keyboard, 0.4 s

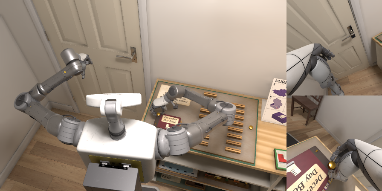R 13 1431 997, 0 100 0, -100 0 4, 30, tips 15 28 134, 26 74 135, 7 74 135, -11 44 69. L -413 1126 1128, 0 100 0, -15 0 -99, 104, tips 9 10 133, 25 -112 135, 7 -113 135, -11 -113 131. Base. Camera 1523, -5 78 63, 100 6 0

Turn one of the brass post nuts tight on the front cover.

R> r3 q22 x1 ring 0 0 1
